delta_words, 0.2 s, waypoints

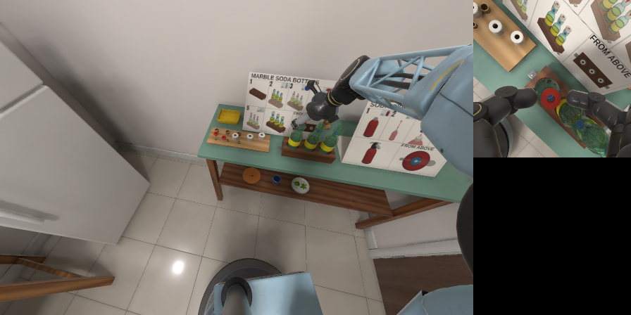R 287 474 517, -15 90 40, 86 -8 50, 37, tips 0 -31 158, 30 121 161, 0 29 161, -30 120 161. Base. Head 83 55. Camera 675, 0 82 57, 100 0 0

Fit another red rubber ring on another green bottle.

R right 0 close 1t500501500i500503497m500500500r500504496 E499500
